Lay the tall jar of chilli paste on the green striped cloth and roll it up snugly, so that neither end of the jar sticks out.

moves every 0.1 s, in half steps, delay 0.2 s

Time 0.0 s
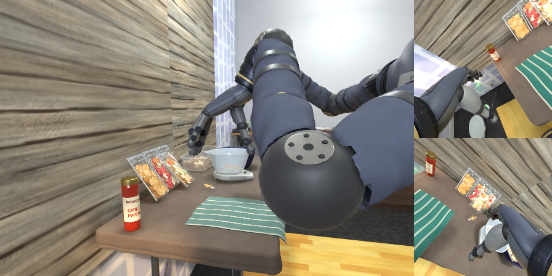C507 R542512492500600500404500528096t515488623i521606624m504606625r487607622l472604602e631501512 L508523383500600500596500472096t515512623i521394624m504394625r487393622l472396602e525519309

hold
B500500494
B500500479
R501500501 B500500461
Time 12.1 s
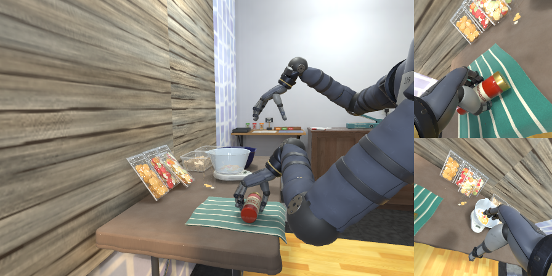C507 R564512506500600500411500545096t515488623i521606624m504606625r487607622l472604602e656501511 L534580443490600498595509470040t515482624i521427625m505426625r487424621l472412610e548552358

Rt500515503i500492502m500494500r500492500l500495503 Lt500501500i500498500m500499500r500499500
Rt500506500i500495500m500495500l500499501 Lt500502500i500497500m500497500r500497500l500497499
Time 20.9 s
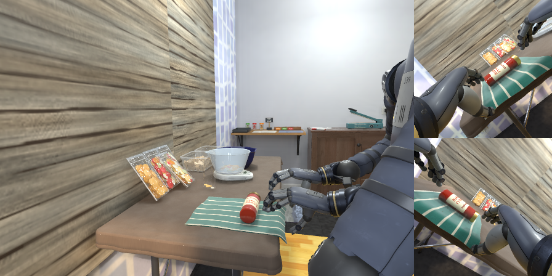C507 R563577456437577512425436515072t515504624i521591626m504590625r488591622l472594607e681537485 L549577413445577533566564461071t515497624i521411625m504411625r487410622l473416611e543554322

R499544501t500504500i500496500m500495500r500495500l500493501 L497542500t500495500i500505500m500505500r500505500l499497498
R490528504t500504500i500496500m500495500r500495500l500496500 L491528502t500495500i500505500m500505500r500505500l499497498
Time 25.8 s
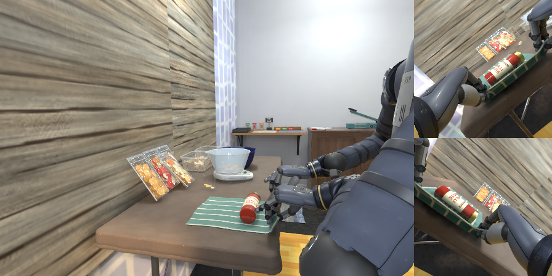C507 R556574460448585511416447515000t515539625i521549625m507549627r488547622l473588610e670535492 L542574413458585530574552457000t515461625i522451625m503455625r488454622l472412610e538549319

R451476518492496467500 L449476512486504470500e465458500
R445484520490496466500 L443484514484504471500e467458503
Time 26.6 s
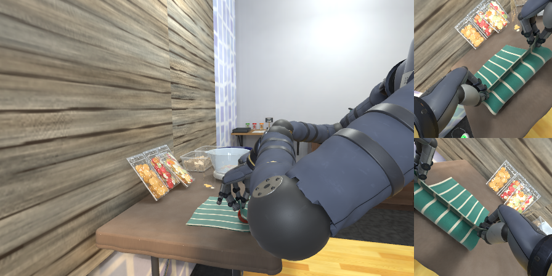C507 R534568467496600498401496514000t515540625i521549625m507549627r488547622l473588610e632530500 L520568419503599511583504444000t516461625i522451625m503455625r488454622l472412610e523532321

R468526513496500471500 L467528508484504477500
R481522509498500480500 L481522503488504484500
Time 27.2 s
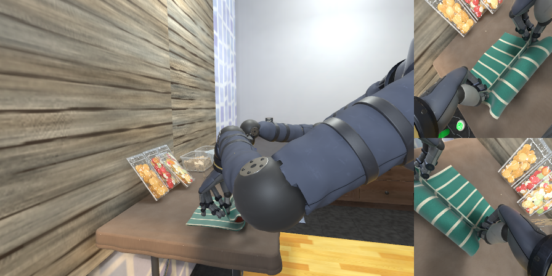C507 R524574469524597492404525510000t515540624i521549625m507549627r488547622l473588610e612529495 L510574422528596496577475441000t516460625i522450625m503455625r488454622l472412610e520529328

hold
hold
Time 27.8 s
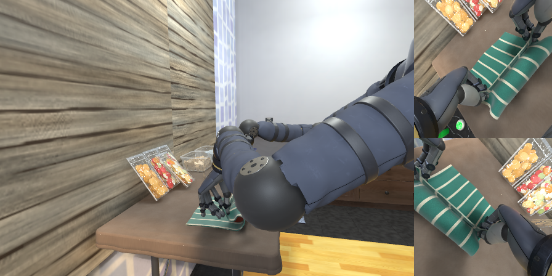C507 R524574469525597492404525510000t515540624i521549625m507549627r488547622l473588610e612529495 L510574422528596496577475441000t516460625i522450625m503455625r488454622l472412610e520529329

R484506506t500473503i500535504m498537502r496541505l499511496 L483508499499498501500t499527503i501466504m499462505r497460505l499489496
R477508510500502503500t500452500i501549501m500555499r500549501l499515493 L476508503500498503500t500548500i501447499m499446501r498451501l499486493
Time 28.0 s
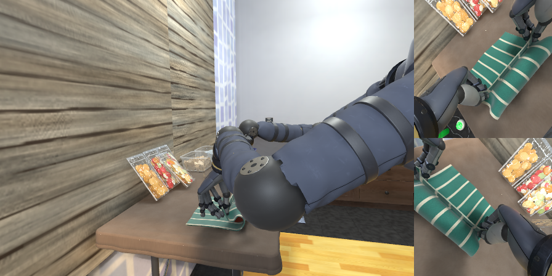C507 R524574469525597492404525510000t515540624i522550625m504549627r487548622l472588610e612529495 L510574422528596496577475442000t516460625i522450626m503454625r487452622l472412610e520529329

R471508510501500504500t500451498i499546496m500544497r500539496 L470506509501500504500t500549499i499455497m502458499r501464497
R468502510501500507500t500470495l501507496 L468502510503500506500t500529495i498476495m502480497r500479495l501494497
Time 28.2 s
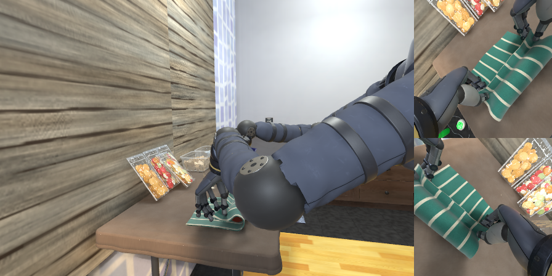C507 R522575470525597492404525510028t515528627i522571629m504572630r485576627l471595607e611529494 L508575422528596496578475442027t515472627i522429629m502429630r485425627l471404607e520529329

R471490510501502510500t500488497m500507498r502509497 L470492506505498509500m501490497r502489497l501495497
R475474512504504513500 L474476505508496512500r502494498e493486493
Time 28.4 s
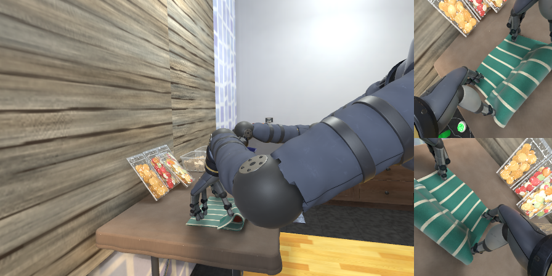C507 R518575471523597493403523510091t515495625i521600626m504602626r486601624l472601604e609529493 L504575423526596496578477442090t515505625i522399626m503401628r486401624l471400605e520529330

R488452514506504519500 L486452499511494517500l500498499
R506438516506504524500 L501438499512492525500
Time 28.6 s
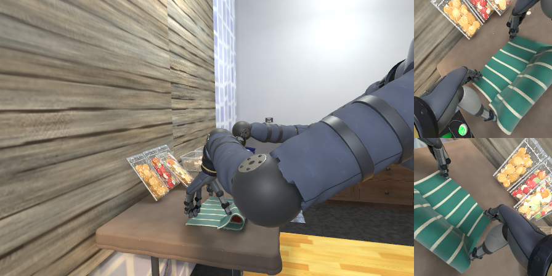C507 R515574473519598493403520511096t515488623i521605624m504605626r487606622l473601604e608529493 L501574424523597499579481442096t515511623i521394624m504396626r486394622l472397603e520528330

R533446521505502526500 L532448506513490529500
R558464528505500523500 L560468515511490530500
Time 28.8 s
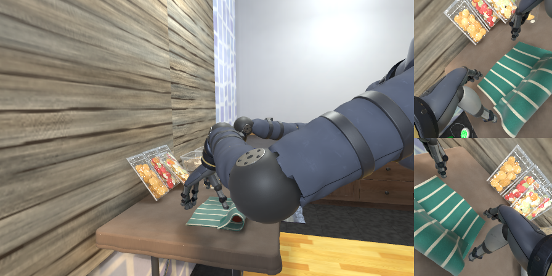C507 R514568474511599495401511513096t515488623i521605624m504606625r488606622l473601604e609528494 L499568424515599504582489444096t515512623i521394624m504394625r487393622l472397603e519526328

R581488532505496520500 L582492525510492532500
R592502532503494519500e624478535 L598508533510492532500
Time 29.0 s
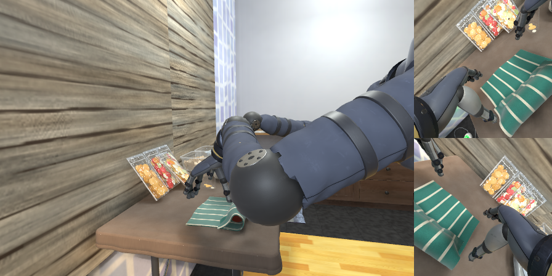C507 R518562477501600497401501514096t515488623i521605624m504606625r488607622l473601604e615527497 L503563425503600509585502447096t515512623i521394624m504394625r487393621l472396602e519526327

R596508534502492517500 L605516534510492532500
R596510534502492517500 L605516534510492532500e538542571
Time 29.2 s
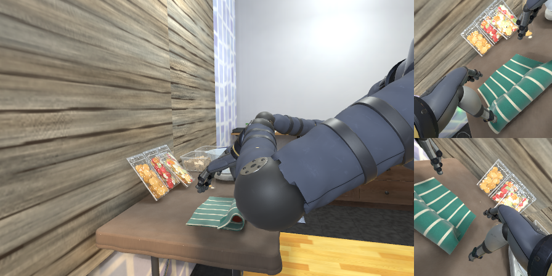C507 R527562481493600499401493512096t515488623i521605624m504606625r488607622l473601604e627527502 L512562429491599513585514450096t515512623i521394624m504394625r487393621l472396602e521529330

R592508532504494516500 L600514533511490530500e542536575
R584506529502494514500 L592512530510492529500e546534574
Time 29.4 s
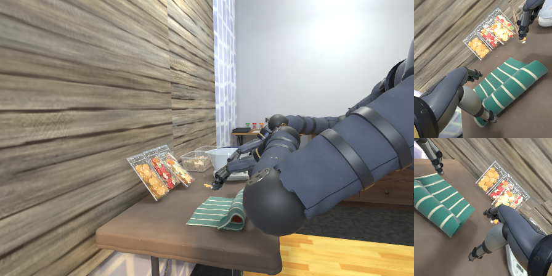C507 R538562485486599500401486509096t515488623i521605624m504606625r488607622l473601604e642523505 L524564433478596516584527453096t515512623i521394624m504394625r487393621l472396602e524535336

R563506521501496510500 L570510523506494522500e540526558
R542504513500496506500 L543506515504496513500e527514538
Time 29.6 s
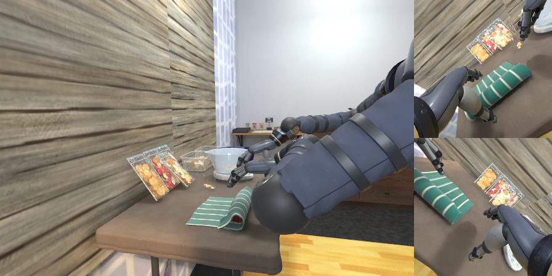C507 R547563488480598501402480506096t515488623i521605624m504606625r488607622l473601604e655516507 L534565437467592519582538458096t515512623i521394624m504394625r487393621l472396602e529539345

R520502507500498503500 L520504507503498506500
hold
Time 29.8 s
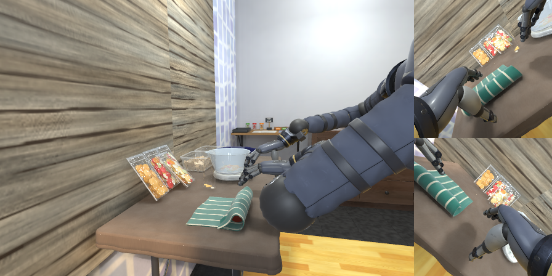C507 R553564490476597501403476505096t515488623i521605624m504606625r488607622l473601604e664509507 L541566439460589520580545460096t515512623i521394624m504394625r487393621l472396602e533542352

L500500500
hold
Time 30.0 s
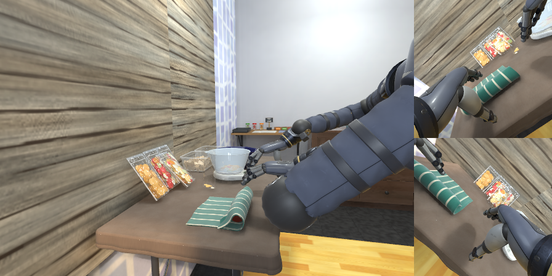C507 R555564491476597501403476504096t515488623i521605624m504606625r488607622l473601604e667506507 L542566439458588521579547461096t515512623i521394624m504394625r487393621l472396602e535542354

hold
hold
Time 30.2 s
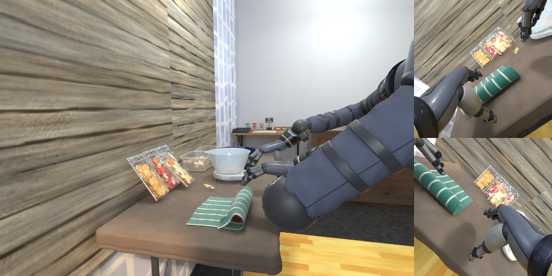C507 R555564491476597501403476504096t515488623i521605624m504606625r488607622l473601604e667506507 L542566439458588521579547461096t515512623i521394624m504394625r487393621l472396602e535543354

Lt501500501
Lt519488503i501492497m500496500r500499500
Lt549459496i503481490m500483497r499491497l499498499
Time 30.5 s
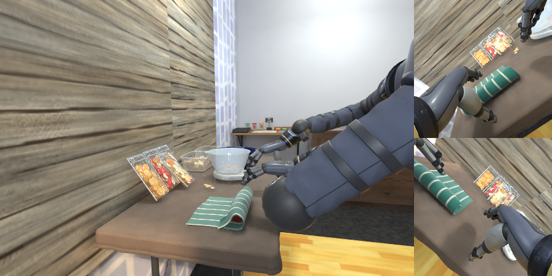C507 R555564491476597501403476504096t515488623i521605624m504606625r488607622l473601604e667506507 L542566440458588521579547461096t515512623i521394624m504394625r487393621l472396602e535543354

Lt557430478i505470479m500467488r498483493l495492495
Lt532414458i505473478m501468485r497476487l491486489
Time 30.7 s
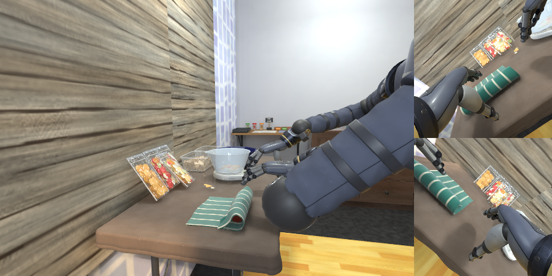C507 R555564491476597501403476504096t515488623i521605624m504606625r488607622l473601604e667506507 L542566440458588521579547461096t528505625i521389622m504390625r487392621l472396602e535543354

Lt490423456i503484485m501478486r496476484l491486487
Lt481456473i501493493m500489491
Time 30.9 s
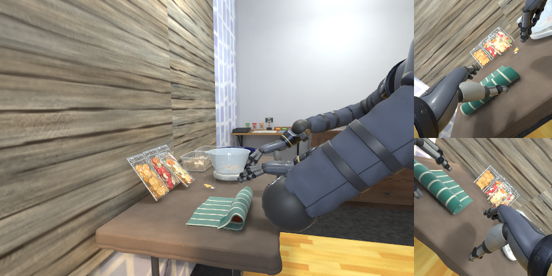C507 R555564491476597501403476504096t515488623i521605624m504606625r488607622l473601604e667506507 L542566440458588521579547461075t575458611i525368609m504367618r486379616l469391599e535543354

Lt483482490i500497497m500492492r498491491l497496495
Lt491495498m500494494r499494494l498497496
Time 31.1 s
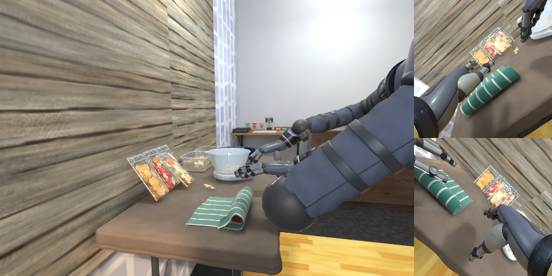C507 R555564491476597501403476504096t515488623i521605624m504606625r488607622l473601604e667506507 L542566440458588521579547461035t569406579i527359599m504353609r483363605l463382591e535543354

Lt519510497
Lt524514497m500499499
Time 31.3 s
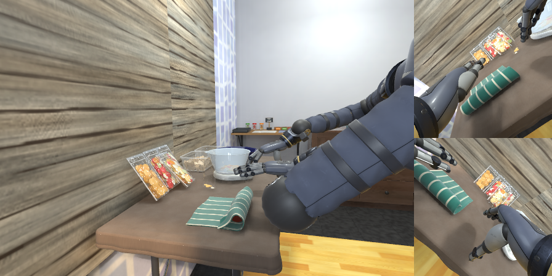C507 R555564491476597501403476504096t515488623i521605624m504606625r488607622l473601604e667506507 L542566440458588521579547461030t560398575i527357597m504349604r482358601l461381590e535543354

Lt526516496
Lt522519494
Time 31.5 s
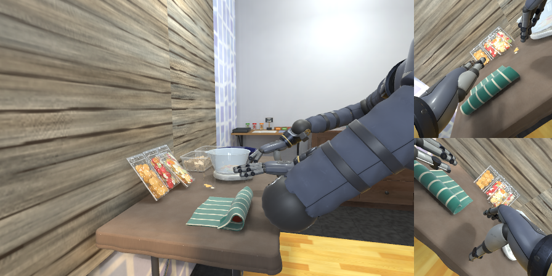C507 R555564491476597501403476504096t515488623i521605624m504606625r488607622l473601604e667506507 L542566440458588521579547461036t569403574i527357597m504346602r482355598l461380589e535543354

Lt518517494
Lt516518494
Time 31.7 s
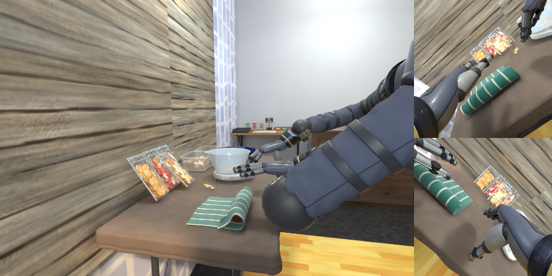C507 R555564491476597501403476504096t515488623i521605624m504606625r488607622l473601604e667506507 L542566440458588521579547461046t585413571i527357597m504347602r482355598l461380589e535543354

Lt513516495
Lt512516494
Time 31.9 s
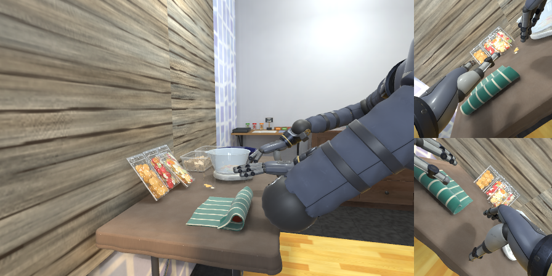C507 R555564491476597501403476504096t515488623i521605624m504606625r488607622l473601604e667506507 L542566440458588521579547461058t597424567i527357597m504347602r482355598l461380589e535543354

Lt511518492
Lt511522491
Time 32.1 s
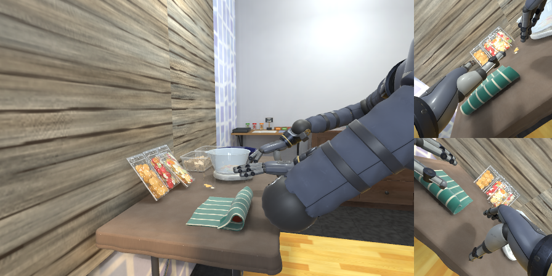C507 R555564491476597501403476504096t515488623i521605624m504606625r488607622l473601604e667506507 L542566440458588521579547461068t605435564i527357597m504347602r482355598l461380589e535543354

Lt510524490
Lt508526488
